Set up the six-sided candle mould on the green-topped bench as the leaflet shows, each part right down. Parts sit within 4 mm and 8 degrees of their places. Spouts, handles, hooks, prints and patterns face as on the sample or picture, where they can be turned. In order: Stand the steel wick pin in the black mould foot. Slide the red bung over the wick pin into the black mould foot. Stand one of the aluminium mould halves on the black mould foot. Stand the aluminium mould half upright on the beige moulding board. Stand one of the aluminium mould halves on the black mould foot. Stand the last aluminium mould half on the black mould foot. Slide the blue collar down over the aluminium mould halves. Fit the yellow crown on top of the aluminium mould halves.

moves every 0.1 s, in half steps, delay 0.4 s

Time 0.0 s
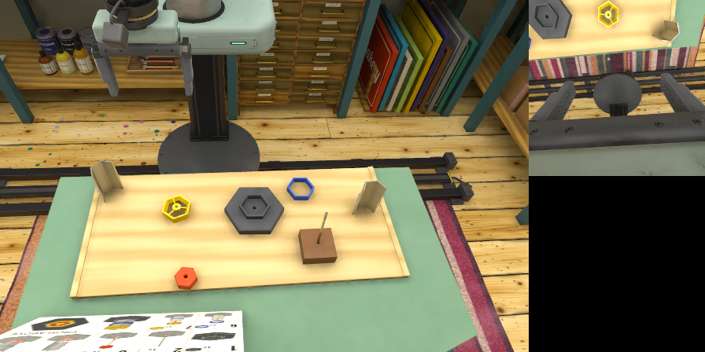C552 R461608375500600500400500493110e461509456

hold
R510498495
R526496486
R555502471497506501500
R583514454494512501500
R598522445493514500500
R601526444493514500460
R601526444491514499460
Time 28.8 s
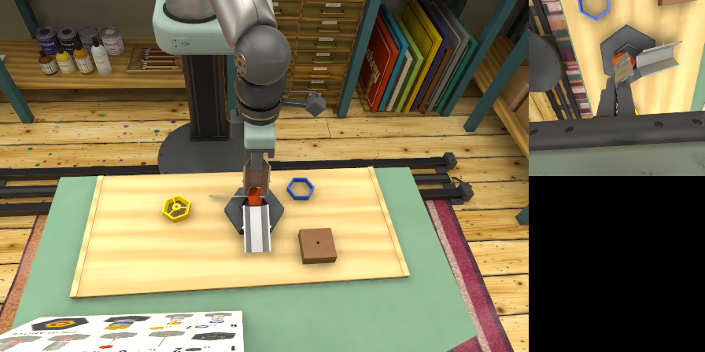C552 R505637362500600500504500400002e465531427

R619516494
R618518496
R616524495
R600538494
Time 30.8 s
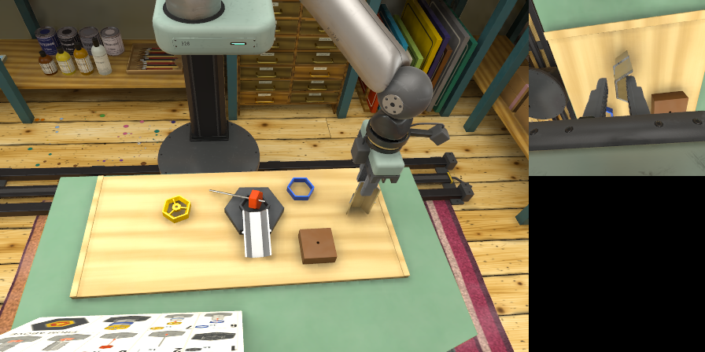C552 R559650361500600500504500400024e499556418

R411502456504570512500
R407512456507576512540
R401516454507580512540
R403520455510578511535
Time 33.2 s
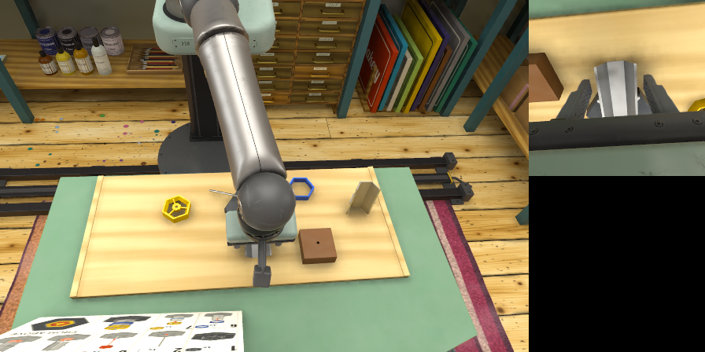C552 R507664336498597526400501491067e483584405

R499500502500500500490
R500500500500500500490
R500500500500500500490
hold
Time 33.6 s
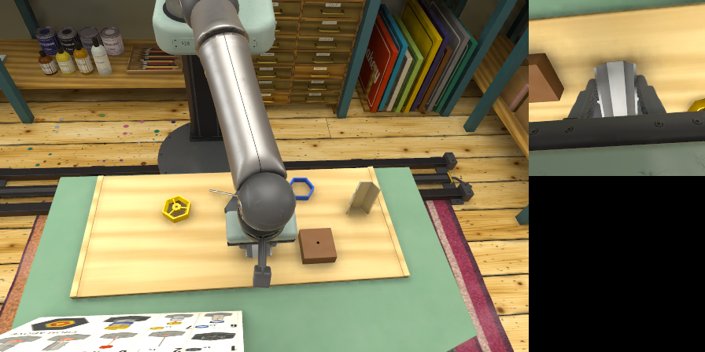C552 R507664336498597526400501491048e483584405

hold
hold
hold
R498484496
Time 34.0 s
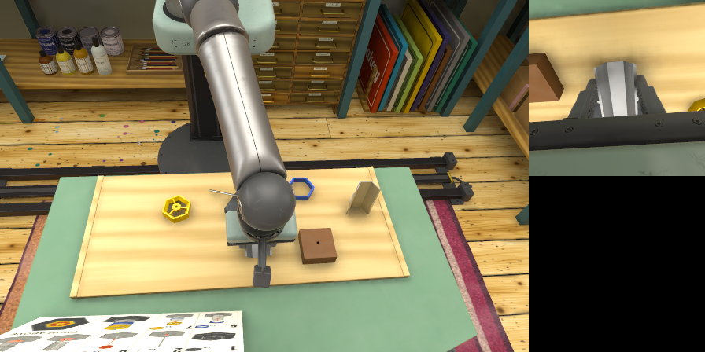C552 R507664336498597526400501491048e483584405

R495466492498500499500
R481454492488500500500
R467450495478502500500e466380519
R460446500473504501500e461370530
R454454508466504504500
R449460517460504503500
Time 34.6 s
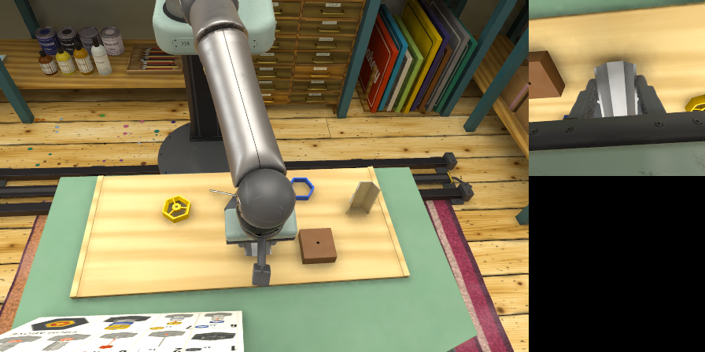C552 R506660335499597525400501491048e483583405

R444462523456504502500
R439472532452504504500
R437482542446506505500
R440488544447506504500
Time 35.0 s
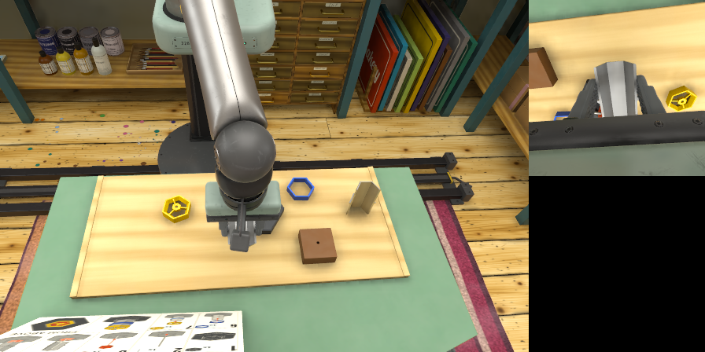C552 R499651334498600509400499493048e476555411

R448490540455504504500
R454494537460504503500
R454492537458504501500e611502542
R450488539453506503500e632526536
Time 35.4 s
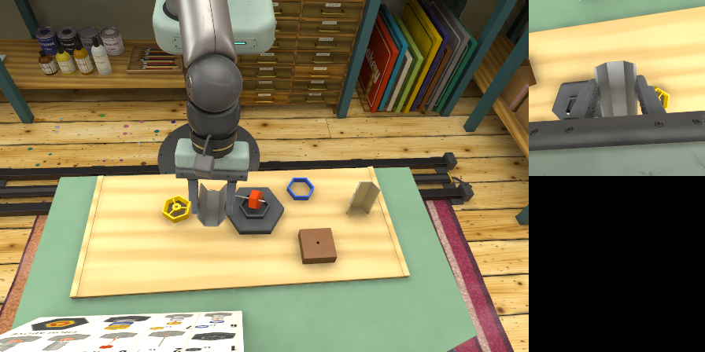C552 R484643341495595468400494499048e473530428

R447482541447506504500e623546521
R435480541442506505500e599566495
R423486545436508506500
R420496546433508507500
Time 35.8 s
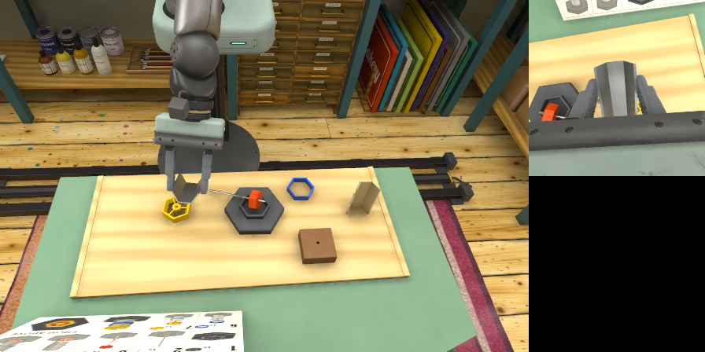C552 R473642350493579439400494504048e490524440

R421510537435508508500
R426528526442508505500
R431546514450506503500
R440552508459504504500e463650428
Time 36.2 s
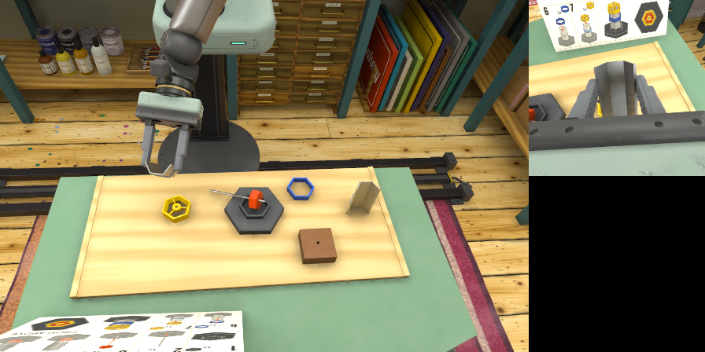C552 R460638360488547412401496511048e511537439

R453546505470504502500
R469532504483502501500
R484518502493500500500
hold
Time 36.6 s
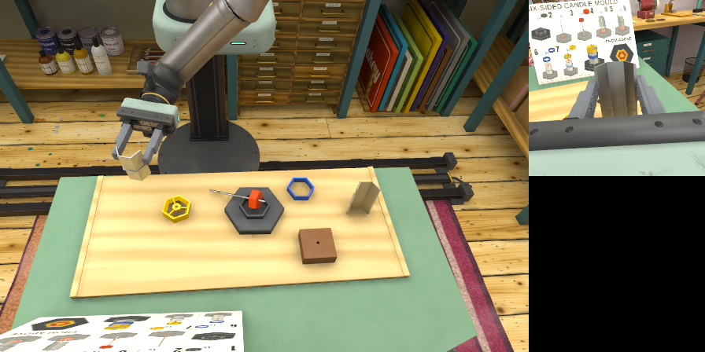C552 R446641365483509402401498517048e512570420

R500500500
hold
R496502495
R488506482
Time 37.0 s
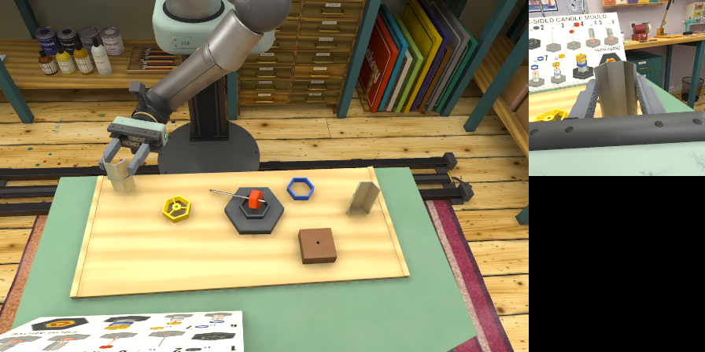C552 R437650366481489402402500519048e506587413

R480512475501500498500
R484518480
R492516490
R497510498
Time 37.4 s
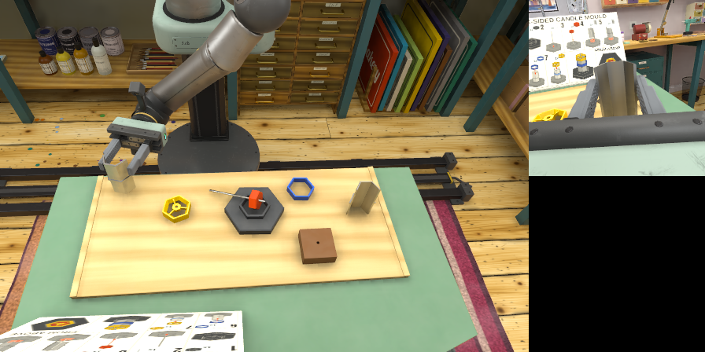C552 R437650366481490402402500519048e505587412

R498502499
hold
hold
R500500500502500501515
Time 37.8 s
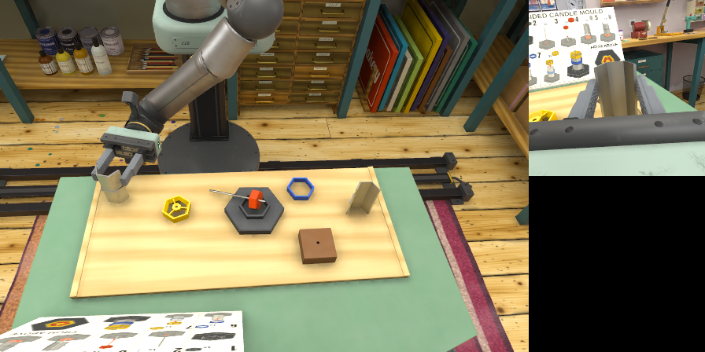C552 R434653362481490402402501519048e502590411

hold
R500500500500500500500
hold
R502498508
R504494527
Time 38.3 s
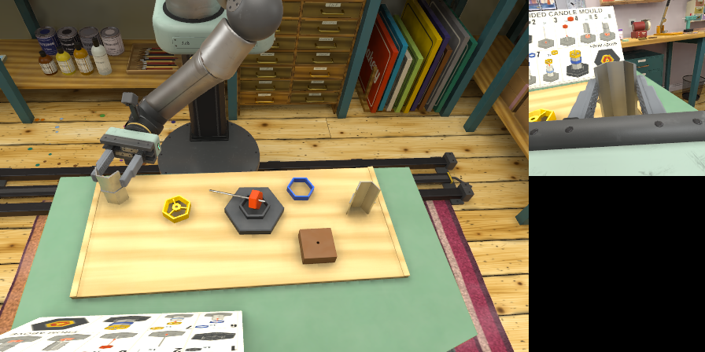C552 R433653362481491402402500519053e502590411

R509484537503508492500
R511470531514524475500
R515460522522538459500e528342549
R519460515524544449500e516320570
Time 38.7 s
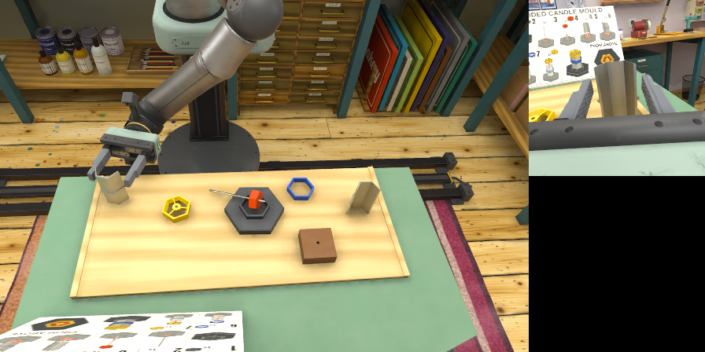C552 R434653362481491402402500519063e502590411

R525468509523542443500
R530474505523540436500
R538480504526538431460
R547490502528534428460
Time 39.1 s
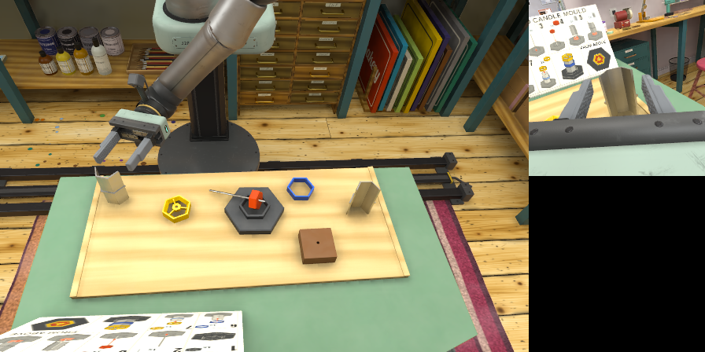C552 R436647369465504406408514535063e506570416

R553498499528530428460
R559506498529524426488
R564512497529520423500
R567518493529518423500
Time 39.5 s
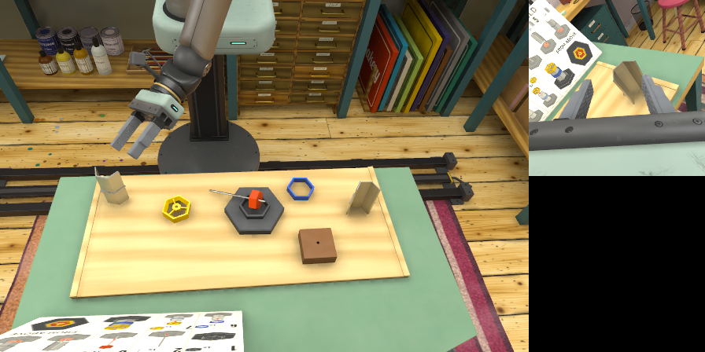C552 R442641371449541424437543565061e498533434

R569524493532516423500
R569528493530512422500e408508466
R570530491527510419500e398524452
R570534488522508419500
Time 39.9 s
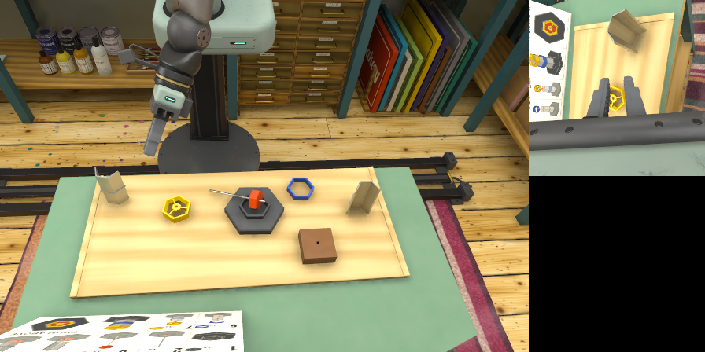C552 R455642370470579446479550584018e485517446

R569536486519508417500
R569540483513510415500
R565540481508510419500
R550534482503508437500
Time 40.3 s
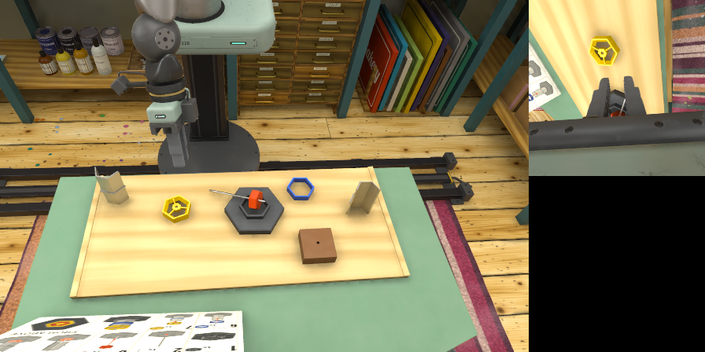C552 R471647369518592466513532594018e467518440

R534526489501506458500
R518518498501504477500
hold
hold
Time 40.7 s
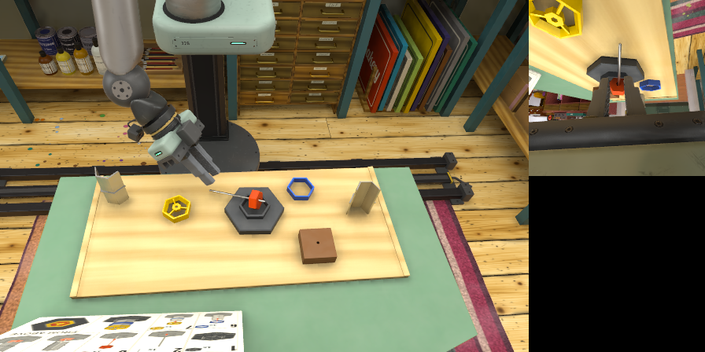C552 R486654365567569472532508594018e446534425

R499502502
hold
hold
hold
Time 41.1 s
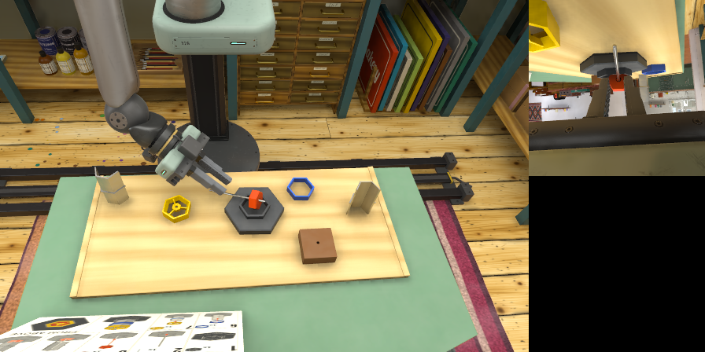C552 R491657363578554470536500593018e439544420

R499502502
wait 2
R502504501
R504518501500502500500
R504530501
R504532501500502500500
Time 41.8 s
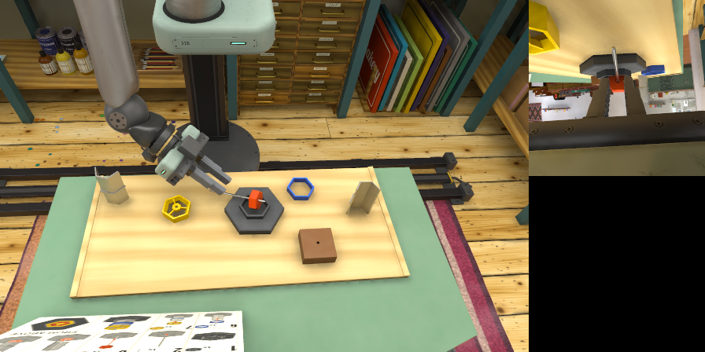C552 R491658363578554470536500593018e439544420

R503526499
R503516499
hold
hold
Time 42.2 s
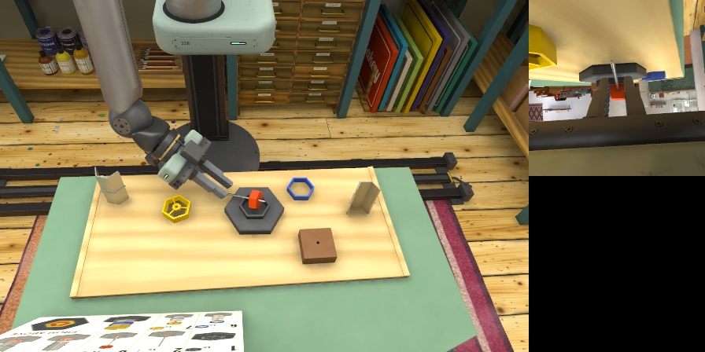C552 R491662363578554469537500593018e438547418

R500500500500500500482
hold
hold
hold
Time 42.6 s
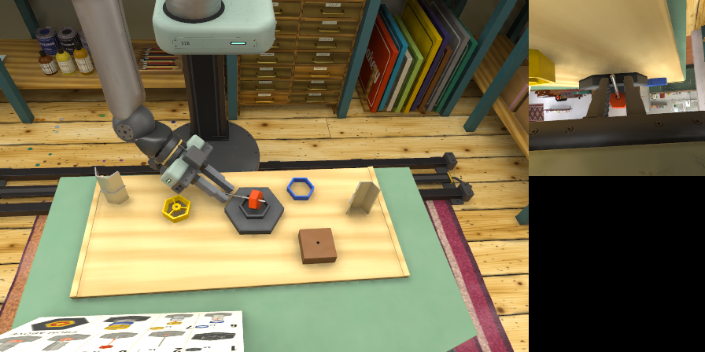C552 R492665363578554469537500593018e438550416

hold
hold
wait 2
R500498500
hold
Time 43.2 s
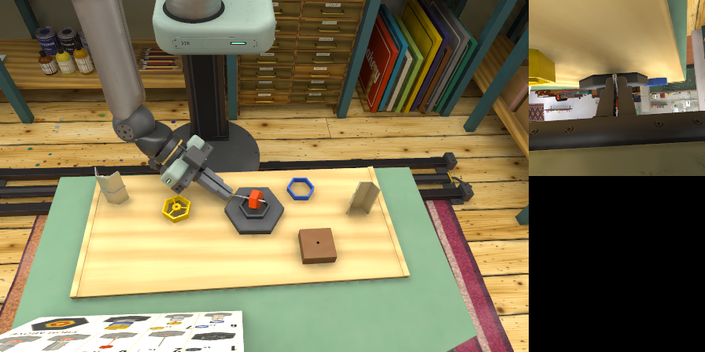C552 R492665363578554468537500593003e438550416

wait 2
R500486500
R500474500
R500468500
R500472500
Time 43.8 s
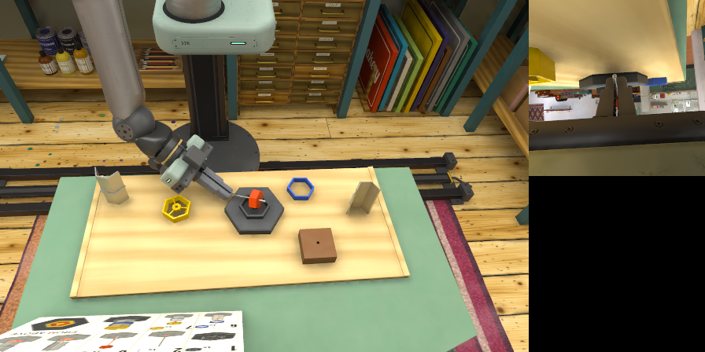C552 R492665363578554469537500593003e438550416

R500482500
hold
hold
R492488483502496501500
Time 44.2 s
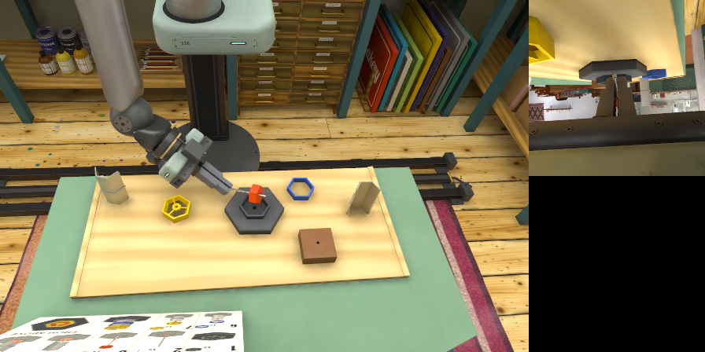C552 R492659363578555469537500593003e438546419

R481476464502490504500
R462474444503482509500
R446480429503476514500
R433492423503472517500
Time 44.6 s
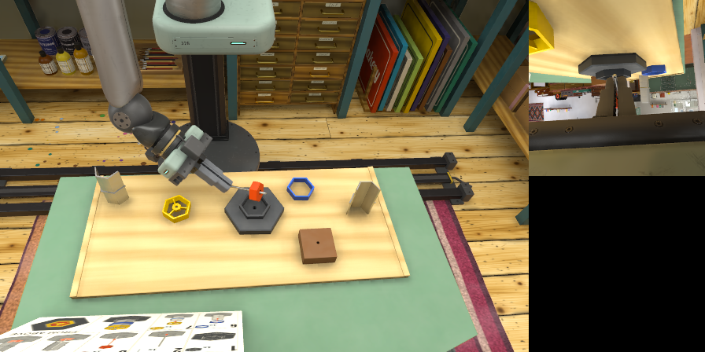C552 R492658363578554469537500593003e439544420

R429502425502472518500
R431514431502472518500
R434526440502474516500
R444538451500480514500
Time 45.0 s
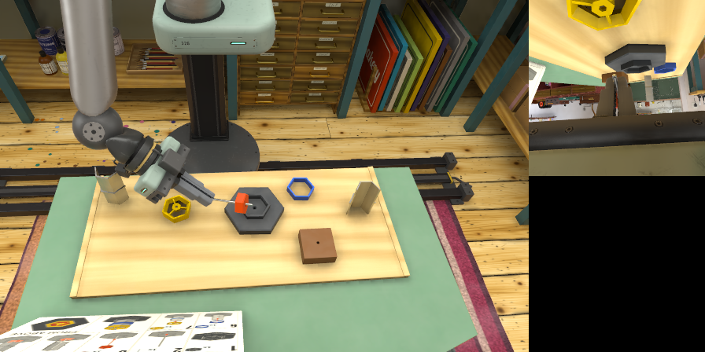C552 R482653349577562483522500598003e442545418

R454538460498486518500
R478520476499492535500
R501496491498498554500
R517476499497500563500
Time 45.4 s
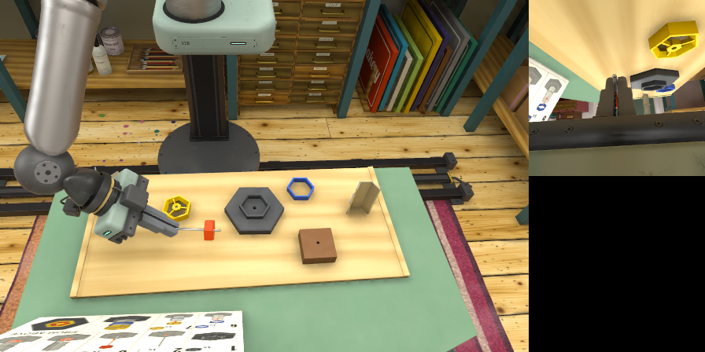C552 R467657335570571500501499600003e444562409

R519468500496500564500
R523468501498500565500
R528470501498500565500
R532474499496500564500
